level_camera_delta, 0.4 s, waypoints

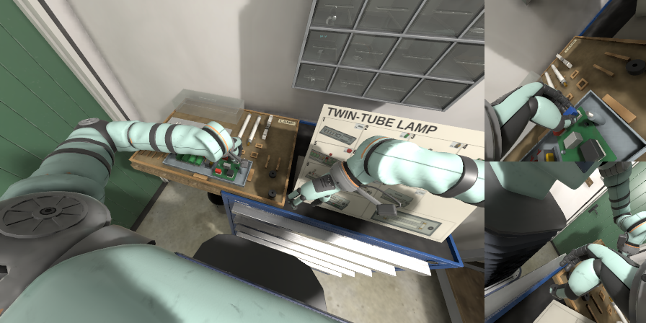R 160 413 161, 0 100 0, -100 0 -3, 37, tips 13 15 104, 20 64 106, 5 64 105. L -28 445 339, 0 100 0, -31 0 -95, 8, tips 13 -30 104, 20 -50 105, 6 -50 105. Base. Head 18 52. Camera 1473, -1 81 59, 100 1 0

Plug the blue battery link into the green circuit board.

R500500500500500500499t500500500i500500500m500500500 L500507499501501501492t502484494i498509497m499508496 B500500500 E500500
